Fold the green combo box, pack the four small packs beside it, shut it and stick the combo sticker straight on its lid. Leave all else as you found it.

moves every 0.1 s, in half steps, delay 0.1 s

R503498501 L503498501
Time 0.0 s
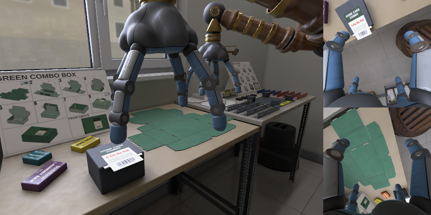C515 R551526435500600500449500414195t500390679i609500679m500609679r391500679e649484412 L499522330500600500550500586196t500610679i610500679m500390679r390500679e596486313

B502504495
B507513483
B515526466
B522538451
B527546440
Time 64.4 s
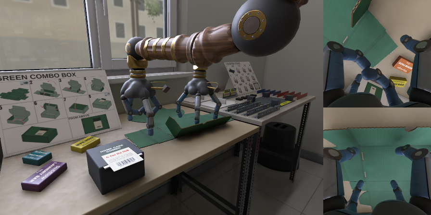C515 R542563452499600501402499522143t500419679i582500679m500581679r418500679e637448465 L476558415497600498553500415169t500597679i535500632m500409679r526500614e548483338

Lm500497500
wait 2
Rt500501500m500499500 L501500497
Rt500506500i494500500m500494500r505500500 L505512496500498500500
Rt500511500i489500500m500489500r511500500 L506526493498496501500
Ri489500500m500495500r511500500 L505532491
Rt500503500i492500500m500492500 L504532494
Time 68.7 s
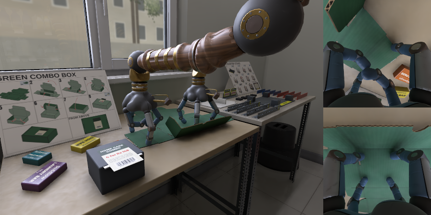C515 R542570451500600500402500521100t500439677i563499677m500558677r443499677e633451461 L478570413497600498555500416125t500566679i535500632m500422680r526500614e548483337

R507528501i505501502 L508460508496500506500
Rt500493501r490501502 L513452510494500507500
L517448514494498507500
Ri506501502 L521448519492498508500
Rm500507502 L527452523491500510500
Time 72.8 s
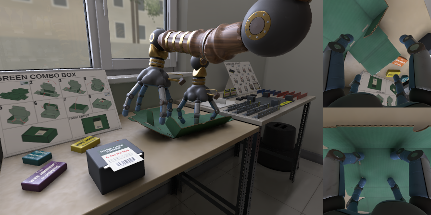C515 R542570452499600501402499521107t500437677i564499677m501564678r434499678e634451461 L487549419482598488555500416170t500592684i598500682m500403682r403500682e552484338

Lt500476503i484500503m500516503r516500503
Lt500476501i484500502m500516502r516500502
Lt500476499i484500501m500516501r516500501
Lt500483498i484500500m500516500r516500500
Lt500487497i485500500m500516500r515500500
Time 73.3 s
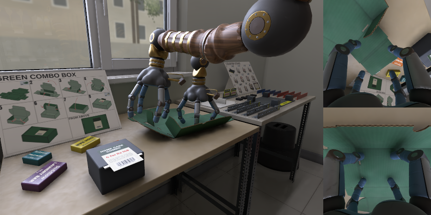C515 R542570452499600501402499521107t500437677i564499677m501564678r434499678e634451461 L487549419482598488555500416108t500553687i574500685m500427686r427500685e552484338

Lt500490496i485500499m500515499r515500499
Lt500491495i485500498m500515498r515500498
L500498504502504499500t500491495i485500498m500515498r515500498
L496484530501522493500i485500497m500515497r515500497
L491470556499542487500i485500496m500515496r515500496
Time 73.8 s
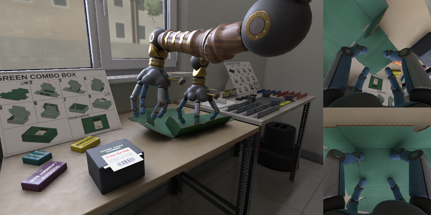C515 R542570452499600501402499521107t500437677i564499677m501564678r434499678e634451461 L487548420483598489552500414067t500537680i551500683m500450684r450500683e552484338

L491468569500552485500i487500496m500511496r512500496
L493474575502552484500m500508497
L494486581503552486500
L493500586505552487500e470462572
L494514592505550487500
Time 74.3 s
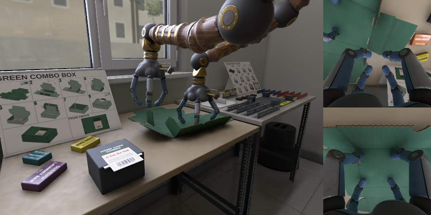C515 R542570452499600501402499521107t500437677i564499677m501564678r434499678e634451461 L485542441493600496505496400051t500535679i536500679m500465679r464500679e545477353

L496520591505546487500i499500500
L496514556505528491500
L499504518504510498500
hold
hold
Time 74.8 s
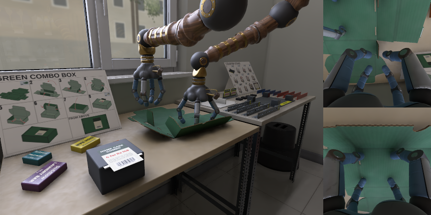C515 R542570452499600501402499521107t500437677i564499677m501563678r434499678e634451461 L484545456500600499478499403051t500535679i535500679m500465679r464500679e538467368

L501520497t500496500i497500500m500503500r504500500
L500538500t500494500i495500500m500505500r506500500
L500546500t500494500i495500500m500505500r506500500
L500544500t500494500i494500500m500505500r506500500
L499542498t500494500i494500500m500505500r506500500
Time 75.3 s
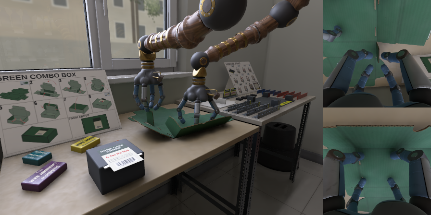C515 R542570452499600501402499521107t500437677i564499677m501563678r434499678e634451461 L484553456500600499478499402040t500529679i530500679m500470679r470500679e538467368

L500538500t500494500i494500500m500505500r506500500
L502524499t500494500i494500500m500505500r506500500
Lt500494500i494500500m500505500r506500500
Lt500494499i494500499m500505499r506500499
Lt500494499i494500499m500506499r507500499
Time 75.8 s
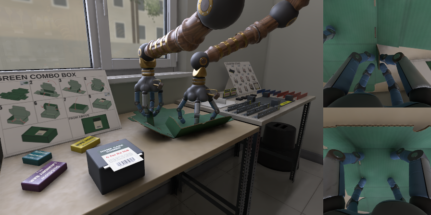C515 R542570452499600501402499521107t500437677i564499677m501563678r434499678e634451461 L484560456500600499478499402023t500519679i521500679m500477679r479500680e536466369

L500500500t500494500i494500500m500505500r506500500
Lt500495500i495500500m500504500r505500500
Lt500495500i495500500m500505500r506500500
Lt500500499i499500499m500505500r506500499
Lm500505500r506500499
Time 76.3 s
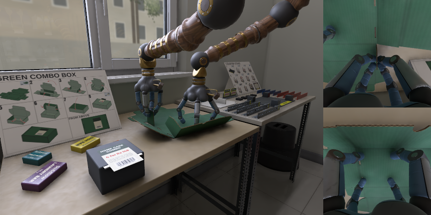C515 R542570452499600501402499521107t500437677i564499677m501563678r434499678e634451461 L484560456500600500478499402010t500513680i515500680m500484679r487500680e537466369

Lt500496498i495500497m500503498r504500497
Lt500492497i490501496m500506496r508499495
Lt500489495i486501493m499511493r512499492
L501498497502500499500m499511493r513500492
L506492489509500505500
L515484478515500509500
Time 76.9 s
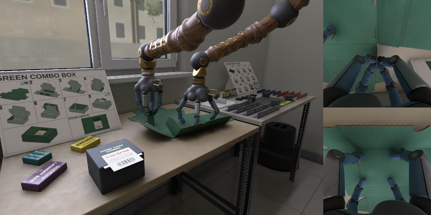C515 R542570452499600501402499521107t500437677i564499677m501563678r434499678e634451461 L484560456500600500478500402005t500511679i513499679m501486678r488500679e537467368

L520482470517500510500r512500493
L521484467517500510500
L522488466516500513500
L522490466516500513500
L524496464517500510500i489504494m498510494
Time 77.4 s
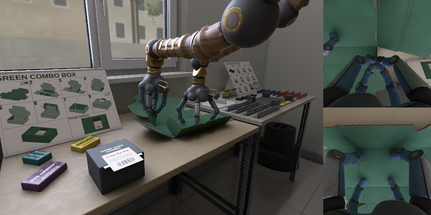C515 R542570452499600501402499521107t500437677i564498677m502563678r435499678e634451461 L488556449490598515478513403005t500511679i513498678m501486678r489500679e548480348

L524500464517500510500
L524506464517500510500
L524510466516500511500
L524516466515500509500i490505494m497509495
L523522468517502508500
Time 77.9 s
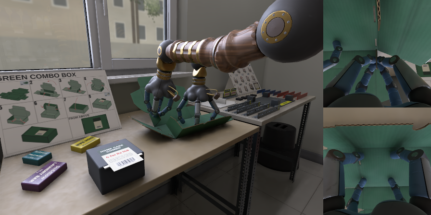C515 R542570451499600501402499521109t500437677i565498677m502565678r435500678e634451461 L493556441479593531476526407005t500511679i512498678m501487677r489500679e556487326

L520524470515502509500
L517526473513500510500
L514528477512500508500
L511526480509500507500
L508518488505500502500t500491495i490506495r512498494
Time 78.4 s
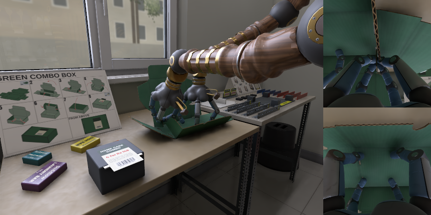C515 R542570451499600501402499521110t500437677i565498677m501567678r435500678e634451461 L498560435471585545472537411005t500511679i512498678m500487677r489500678e561489310

L505512496
hold
hold
R509502500t500494502
R512476503501500502500t500492502i506502502m499503501r494500502e519488518
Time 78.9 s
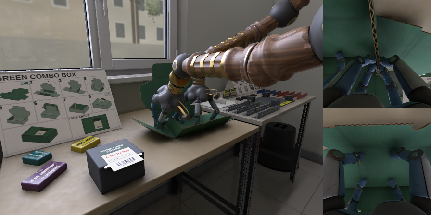C515 R542570451499600501402499521113t500436678i565499677m501568678r435500678e634451461 L498562434470583547472540413005t500511679i512498678m500487677r489500679e562489307

R520450511501502506500t500495500i506500501m499503500r494500500e544478531 Lt500490494i490507494m497508496r512497493
R534434518498502510500t500496500i504500500m500503500e572476534
R553436527494502516500t500498500e599478533
R565446535493502518500
R572450541492500521500m500501500 Li491508495m496508496
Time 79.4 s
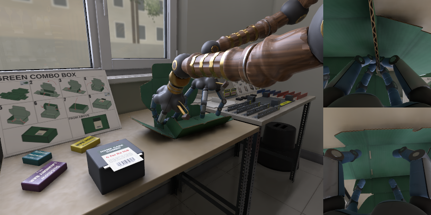C515 R551557457489599499403490522125t500428679i572500679m500572679r428500679e650447468 L498562434470583547472540413005t500510678i512498678m500487677r489500679e562489306

R575450542490500522500
R575450544490502522500e627470502
R572454541492502521500e614468497
R546470526495502513500
R516490506
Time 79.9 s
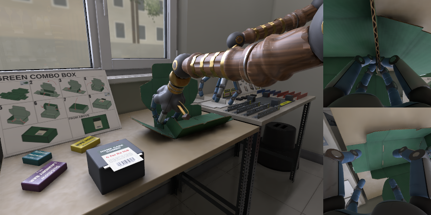C515 R570544468470595492407472525125t500427679i572500679m500572679r428500679e686440470 L499562434470583547472540413005t500510678i512498678m500487677r489500679e562489306

hold
hold
hold
hold
Rt500485500i489500501m500515500r511500501
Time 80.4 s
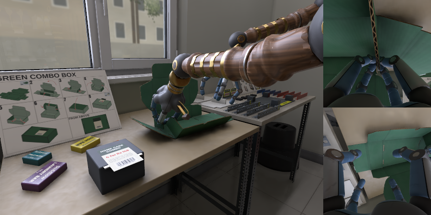C515 R570543468469595491407472525125t500427679i572500679m500572679r428500679e689439469 L498562434470583547472540413005t500510678i512498678m500487677r489500679e562489306

Rt500481499i494500503m500515500r509500502 Lt500490494m495507496r512496493
Rt500480497i494500502m500513499r509500501
Rt500485498i494500503m500509500r510500501
Rt500490499m500507500r510500500
Rt500493500i494500502m500506500r510500500
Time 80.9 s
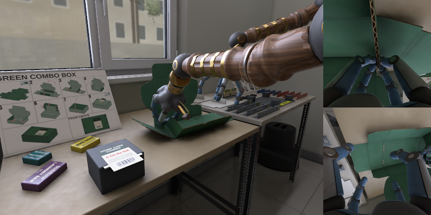C515 R570543468469595491407472525169t500402677i563500682m500590679r441500680e689439469 L499562434470583547472539413005t500510678i512498678m500486677r489500679e562489306

Rt500493500i494500502m500506500r510500500
Rt500493499i494500502m500506500r510500499
Rt500492499i494500502m500505500r511500499
Rt500492499i493500502m500505500r509500499
Rt500493498i491500500
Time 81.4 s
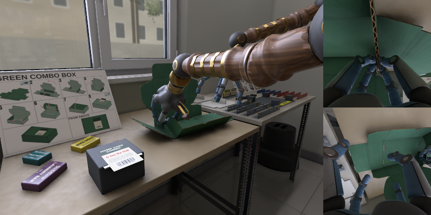C515 R570543468469595491407472525190t500390676i555500685m500599679r456500679e689439469 L499562434470583547472539413005t500510678i512498678m500486677r489500679e562489306

Rt500492498i489500500
R502500499496502502500t500492498i489500499m500501500 Lm495507497r512495493
R511504510484516509500t500493498i489500499
R521510524470532515500t500492496i488500498
R527514527460538519500t500491495i488500497
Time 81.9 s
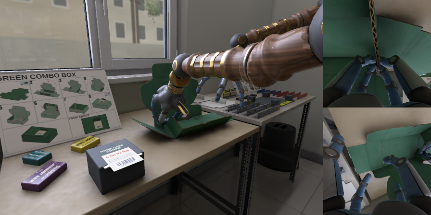C515 R572544470464592486411471535195t500377673i539500685m500602679r460500679e691440468 L498562434470583547472540413005t500510678i512498678m500486678r489500679e562489306

R527516527461540521500t500492496i488500497
R524516525461540521500i489500497
R517516519462538518500t500498499i490500497
R499520507466532517500i490500497
R481528491471526515500i490500497
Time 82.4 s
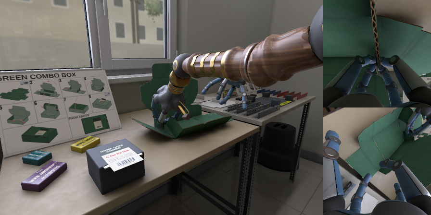C515 R577548476441576472437477574195t500368668i522500681m500602679r461500679e703451452 L499562434470583547472540413005t500510678i512498678m500486678r489500679e562489306

R462534477478520510500i490500496
R452538469483514507500i490500496
R451542467487510506500i490500496e450536480
R459542472490506502500i490500496e455528487
R477526482494504501500i493500497e470518491
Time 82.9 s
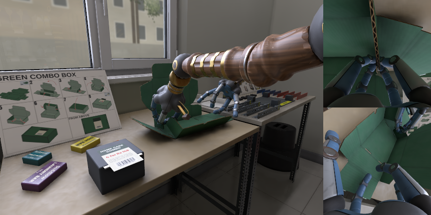C515 R565558470431565468450488586195t500367668i506500675m500602679r461500679e693464442 L498562434470583547472540413005t500510678i512498678m500486678r489500679e562489306

Re489506496
hold
hold
Rt500511507m500495500
Rt500518509m500494501
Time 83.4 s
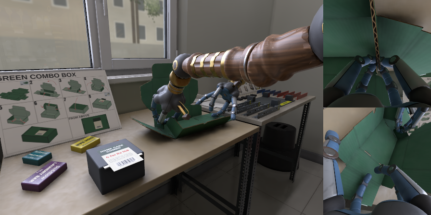C515 R564561469430564468451490587195t500368668i501500673m500602679r461500679e690466441 L499562434470583547472539413005t500510678i512498678m500486678r489500679e562489306

Rt500517508m500494501
Rt500515505m500493500
Rt500515504m500494500
Rt500514503m500494500
Rt500514502m499493500
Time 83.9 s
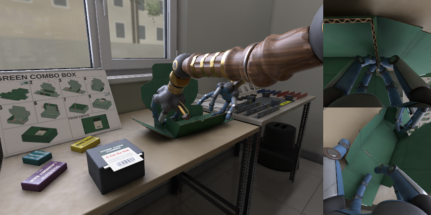C515 R564560469430564468451490586181t500393678i501500673m500594679r461500679e690466441 L499562434470583547472539413005t500510678i512498678m500486678r489500679e562489306

Rt500512500m499493500
Rt500511499m499493500
Rt500510498m499493500
Rt500509498m499493500
hold
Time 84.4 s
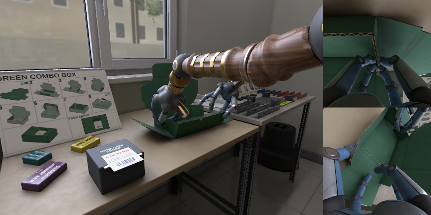C515 R564561469430564468451489587156t500411678i501500673m499587679r461500679e690466441 L499562434470583547472539413005t500510678i512498678m500486678r489500679e562489306

hold
hold
R482498488497498497500
R462500477491496495500
R453500472491494495500
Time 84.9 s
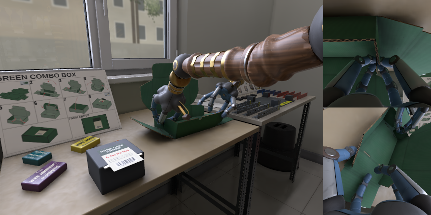C515 R561560467431564466450492586150t500414677i501500673m498584679r461500679e689466442 L499562434470583547472539413005t500510678i512498678m500486678r489500679e562489306

R455500472491494495500e455498522
R460502474494496496500t500501503m503506500e460498517
R470506480497498499500t500505504m502506500e466500508
R480508485t500506504m501504500e476504500
R490506491t500503503e486504497
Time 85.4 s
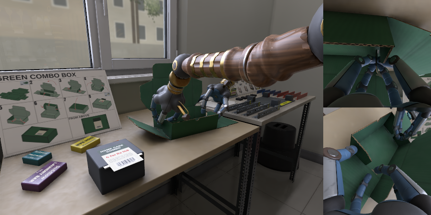C515 R552562461435564459445499584154t500414680i501500673m501588679r461500679e678466446 L498562434470583547472539413005t500510678i512498678m500486678r489500679e562489306

Rt500495501r499500500e495504498
Rt500486498r497500500
R499498498500500500500t500479495r496501501 L499498498500500500500
Rt500481494r494501501
Rt500487494r494501501
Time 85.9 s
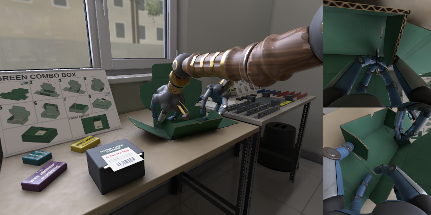C515 R551562461436564458445499583170t500398678i501500673m500588679r461500679e676466447 L498561434470583547472540413005t500510678i512498678m500486678r489500679e562489306

Rt500501498r494502501
R501500497t500516502
hold
L501504497
R499502498 L503506497
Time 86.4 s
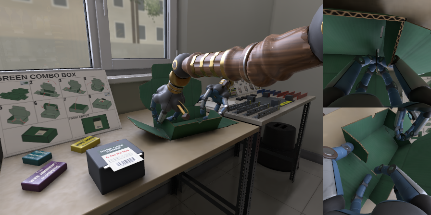C515 R551562461436564458445499583164t500404676i501500673m500588679r460501679e676466447 L498561434470583547472540413005t500510678i512498678m500486678r489500679e562489306

R498508496 L504512494499502498500
R498512496501502502500t500504503r500499501 L504516494
Rt500507504r499498501 L502514495
Rt500510505r496498503
R495506493t500507504r491497503
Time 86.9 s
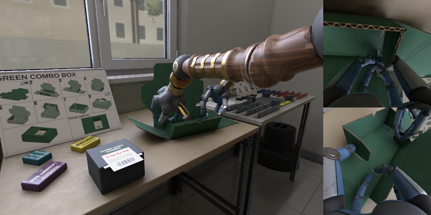C515 R551563461436565459445498584159t500409680i501500673m500588679r465500678e676466447 L499562433470583548472540413005t500510678i512497678m500486678r489500679e562489306

Rt500501503r487497504
Rt500492499
Rt500487495r487499503
hold
hold
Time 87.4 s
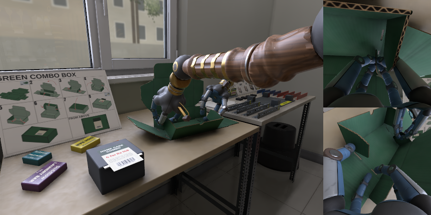C515 R551563461436565460445498584165t500404679i501500673m500588679r463499679e676466447 L499563433470583548472540413005t500510678i512497678m500486678r489500679e562489306

hold
Rt500511501r495502500
Rt500516502r493503500
Rt500518502r491504500 L499506498t500495497i495504498m498504498r506497497
Rt500511502r489503502 L499504498t500499500i499500500m500501500r501500500
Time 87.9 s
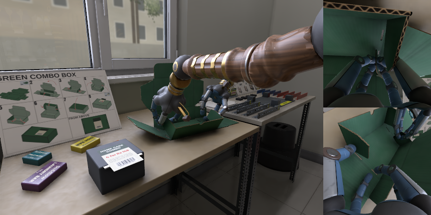C515 R551563461436565460445498584156t500412679i501500673m500588679r465500677e676466447 L499563433470583548472540413005t500510678i512497678m500486678r489500679e562489306

Rt500500502r486503504 L499502498t500501500i501500500m500499500r499500500
Rt500490500 L499496498497500499500t500502500i502501500m500499500r498500500
L498472494495502498500t500502499i502501499m500498499r498500499
L497434484489504494500t500502499i503501499m500498499r498500499
Rt500499499r496500502 L489414470479506487500t500510500i508502500m500491500r491500500
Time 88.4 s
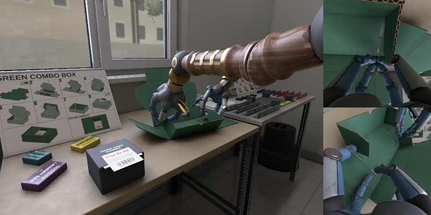C515 R551563461436565460446499584159t500410680i501500673m500588679r464500677e676466447 L499558432472585545471538412011t500513678i515497678m500483678r486500679e562489306

Rt500497498m500499500r493500503 L474418461470508480500t500515500i513502500m500486500r486500500
Rt500494496m500498499r492500503 L457436455466510476500t500518501i517502501m500482501r483500501
Rt500491497r488500504 L439456454469508474500t500516501i517501501m500484501r483500501
Rt500492498m501498500r485500504 L420474452476506474500m500490501
Rt500496501r485501504 L406486449482504473500m500497500r494500500
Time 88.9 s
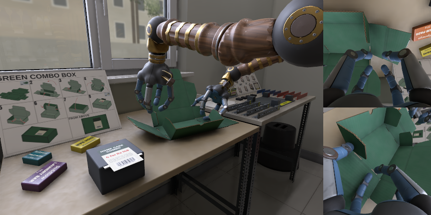C515 R551563461436565460446499584165t500402677i501500673m499587678r465499678e676466447 L489542421492597524470520407053t500535679i534499679m500463679r466500679e557488318

Rt500504504m502500501r485502504 L400494450485502476500
L402502451488500477500
L416516458490494478500
L433536466491488480500
L452558475494484481500
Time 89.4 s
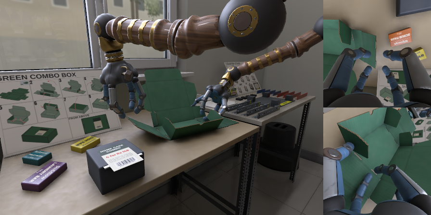C515 R551563461436565459446499584165t500403680i501500673m500588679r464500679e676466447 L465543408514598513475516405057t500538679i538500679m500462679r463500679e541482337

L468574481497480482500
L482562488497482488500
L493530494498490496500
hold
hold
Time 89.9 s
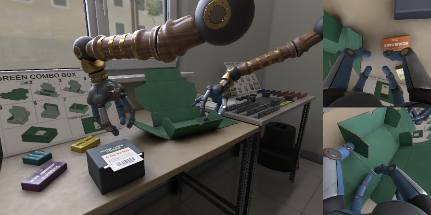C515 R551563461436565459446499584165t500403680i501500673m500588679r464500679e677466447 L459557405525596512490515402057t500538679i538500679m500462679r462500679e531478343

hold
Rt500495500m500501501r494500500
Rt500482494m500498502r491500500
Rt500477492m500495503
Rt500478490m501495503r487501503 L499498498
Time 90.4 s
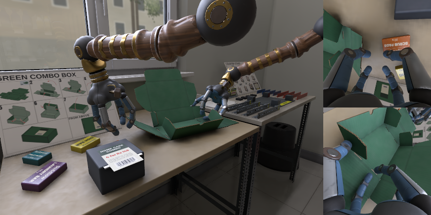C515 R551563461436565459446499584177t500391677i501500673m499588680r466499676e676466447 L459557405524596512489515402057t500538679i538500679m500462679r462500679e531478343

R499504494499500503500t500480489m501497502r486502504
Rt500487493m502503501
Rt500500502m503508500r486503504
hold
hold
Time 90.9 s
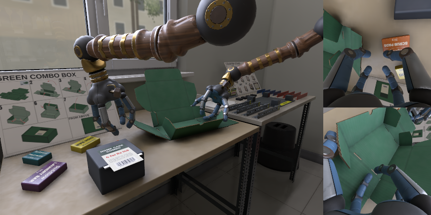C515 R551563461435565460446499584195t500371668i501500673m500592682r464500677e677466446 L459557405524596512489515402057t500538679i538500679m500462679r462500679e531478343

hold
hold
L511460506501502502500t500502500i502500500m500498500r497500500
L528424514500504504500t500508500i508500500m500492500r492500500
L552430525497508508500t500513500i513500500m500487500r487500500
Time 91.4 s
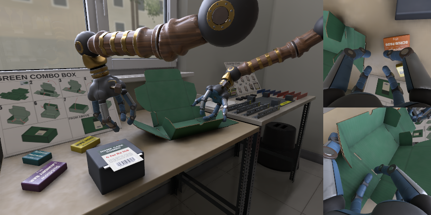C515 R551563461436565460446499584195t500373670i501500673m500594682r464500677e677466447 L460551406523596513488516402059t500539679i539500679m500461679r461500679e532478342

L577454537496512511500m500489500r489500500
L593470545495516513500m500493500
L599478549496516515500
L599486549495514513500
L599490549494512511500
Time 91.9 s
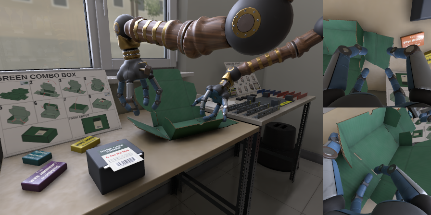C515 R551563461436565460446499584195t500373670i501500673m500594682r464501677e676466447 L482541417511599506475509404084t500551679i551500679m500449679r449500679e544483337

L599496549494508511500
L599506549495504509500
L594514546497502508500
L586526543498502505500
L569546533499502503500
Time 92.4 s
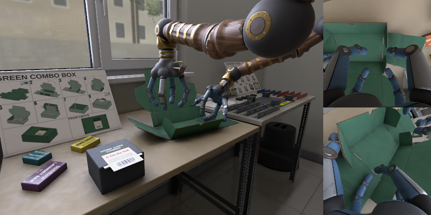C515 R551563461436565460446499584195t500373670i501500673m500594682r464501677e676466447 L509542430502600501470501405084t500551679i551500679m500448679r449500679e553484336

L552568525499500503500
L534582514e512498508
L518586507
L508580503
L502570499
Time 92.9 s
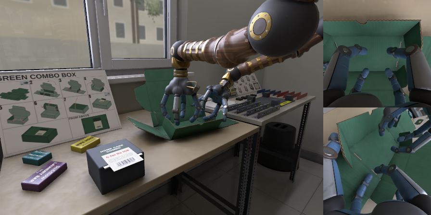C515 R551563461436565460446499584195t500373670i501500673m500594682r464501677e676466446 L520562436500600499469499405084t500551679i551500679m500448679r449500679e556484338

L498556496
L498540496
R498498496 L498530494i500499500
R498492496 L498530496
R499494498501498502500t500496498m500510497r497497501 L504530498500492500500r498498501
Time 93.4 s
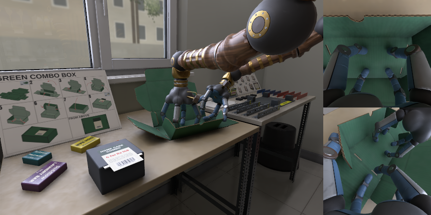C515 R551562460435564459446499584195t500374670i501500673m499594682r461503678e676466446 L520570436500600500470500405083t500552679i552501678m501449678r449501678e555483340

R501496502501496502500t500497499m502515496r499494501 L509530500502486499500
R503498503503492503500t500497499m504515496r500491501 L515530500502482499500t500499500i500496501r499498501
R508498503503488503500t500496498m505513496r501492501 L518528501502480499500t500496499i496496500m498502500r504498500
R512496503503486503500t500494497m507509497r501496500 L520528502504480498500t500492498i493496499m498506499r510498498
R513496505505486502500t500494496m507506498r500503499 L520528502503480497500t500492498i494496499m499506499r512499498
